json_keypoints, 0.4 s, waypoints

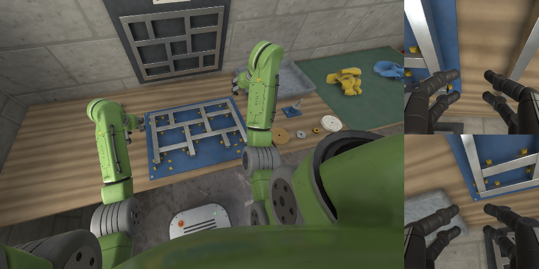R 586 -335 180, 44 -13 -89, 27 96 0, 35, tips 18 -25 146, 18 26 146, -18 25 146, -18 -25 146. L 574 191 77, 40 0 -92, -2 100 0, 35, tips 18 25 146, 18 -26 147, -18 -25 147, -18 25 147. Base. Camera 126 -18 663, 49 -13 -86, -25 -97 0
{"right": {"points": [533.6, -319.7, 286.8, 578.5, -361.0, 180.0, 593.5, -308.4, 179.9], "thumb": [18.3, -25.0, 146.2], "index": [18.4, 25.6, 146.1], "middle": [-18.4, 25.2, 146.3], "ring": [-18.4, -25.2, 146.0]}, "left": {"points": [526.4, 190.5, 187.7, 573.4, 218.4, 77.4, 574.3, 163.7, 77.5], "thumb": [18.2, 25.2, 146.3], "index": [18.4, -25.5, 146.9], "middle": [-18.4, -25.2, 146.7], "ring": [-18.4, 25.3, 146.6]}, "base": [0.0, 0.0, 0.000]}

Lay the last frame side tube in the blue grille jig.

{"right": {"points": [533.2, -319.1, 287.2, 578.1, -360.4, 180.4, 593.0, -308.3, 180.3], "thumb": [18.3, -25.1, 146.2], "index": [18.4, 24.9, 146.0], "middle": [-18.4, 25.6, 146.2], "ring": [-18.4, -25.3, 146.0]}, "left": {"points": [542.6, 290.5, 175.4, 588.7, 318.9, 64.8, 589.5, 263.6, 64.8], "thumb": [18.2, 25.6, 146.2], "index": [18.4, -25.4, 146.9], "middle": [-18.4, -25.0, 146.6], "ring": [-18.4, 26.1, 146.5]}, "base": [-0.1, 0.1, 0.000]}
